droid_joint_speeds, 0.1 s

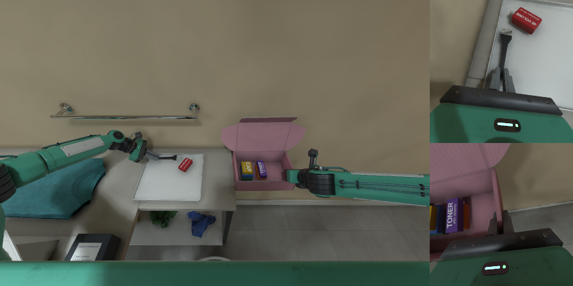R joints 84 69 -123 127 14 -54 93, 516 -332 83, 66 0 -76, 0 -100 0, 9. L joints 66 52 -94 72 132 -50 -97, 645 309 23, 10 -67 -74, -99 -3 -11, 7. Torso joints 694. Base. Head 0 47. Camera 135 0 684, 68 0 -73, 0 -100 0

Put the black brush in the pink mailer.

[0.00, 0.00, 0.00, 0.00, 0.00, 0.00, 0.00, 1.00, -0.02, 0.12, 0.05, 0.05, -0.01, -0.18, -0.17, 1.00, 0.000, 0.000, 0.000, 0.00, 0.00, 0.00]
